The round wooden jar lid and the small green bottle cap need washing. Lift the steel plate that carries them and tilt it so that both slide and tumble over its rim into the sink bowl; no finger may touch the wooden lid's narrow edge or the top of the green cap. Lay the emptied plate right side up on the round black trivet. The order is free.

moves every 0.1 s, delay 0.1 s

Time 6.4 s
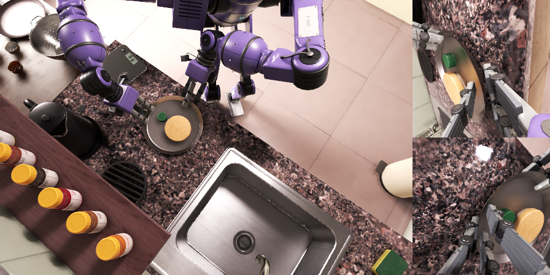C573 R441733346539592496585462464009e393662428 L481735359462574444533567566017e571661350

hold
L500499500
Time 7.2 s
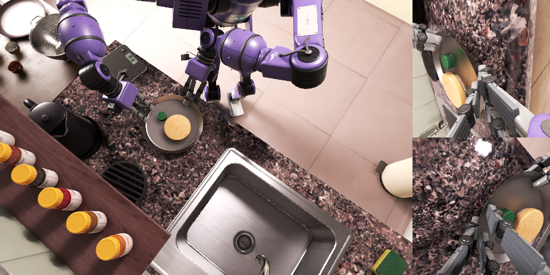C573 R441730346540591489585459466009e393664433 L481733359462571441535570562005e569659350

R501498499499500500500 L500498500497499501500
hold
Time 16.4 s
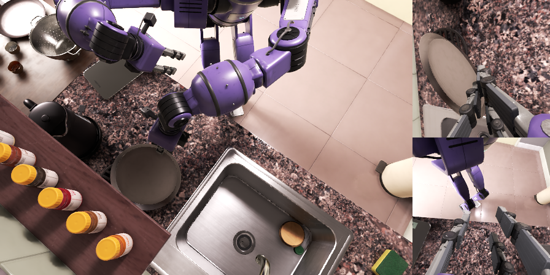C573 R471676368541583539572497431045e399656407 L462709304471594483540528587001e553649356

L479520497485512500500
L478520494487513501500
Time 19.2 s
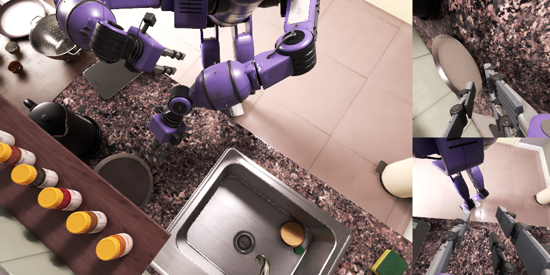C573 R471675368541583539572497431045e399656407 L456721304457577454565562544028e559650354

L509492504
L501500501
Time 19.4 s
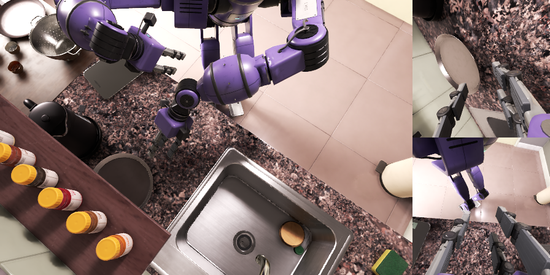C573 R471675368541583539572497431045e399656407 L460717306456577454565562544055e564645355

R499500500
hold
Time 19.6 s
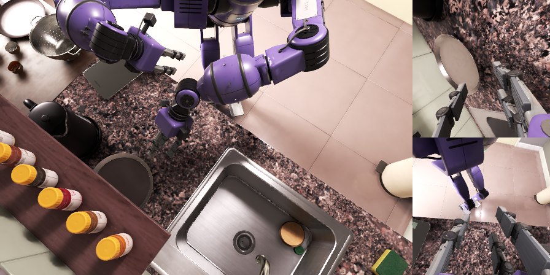C573 R471676368541583539572497431045e399656407 L460717306457578454565562544055e565645355

hold
hold
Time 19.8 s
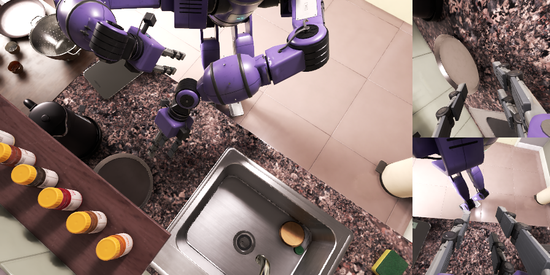C573 R471675368541583539572497431045e399656407 L460717306457578455565562544055e565645355

hold
hold
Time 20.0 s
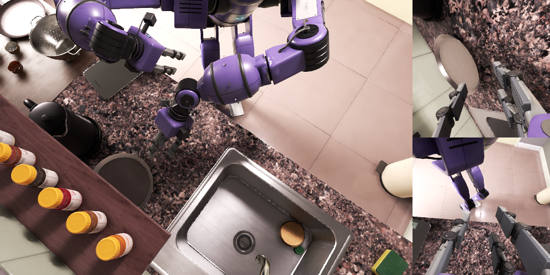C573 R471675368541583539572497431045e399656407 L460717306457578455565562544055e565645355

hold
hold
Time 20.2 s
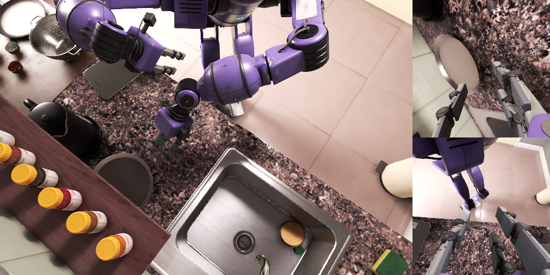C573 R471675368541583539572497431045e399656407 L460717306457578455565562544055e565645355

hold
hold
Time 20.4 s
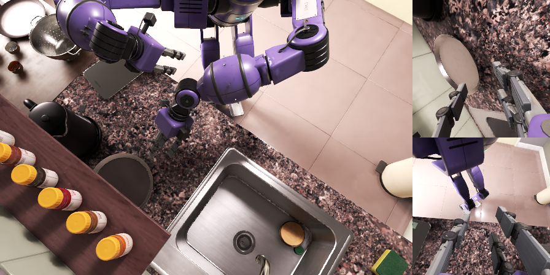C573 R471675368541583539572497431045e399656407 L460717306457578455565562544055e565645355

hold
hold
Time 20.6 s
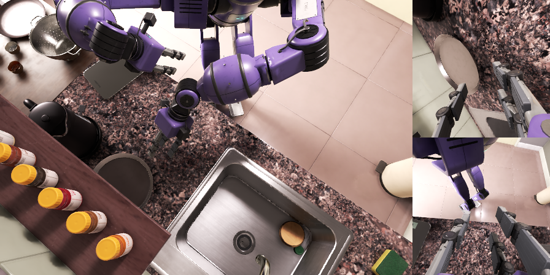C573 R471675368541583539572497431045e399656407 L460717306457578455565562544055e565645355

done
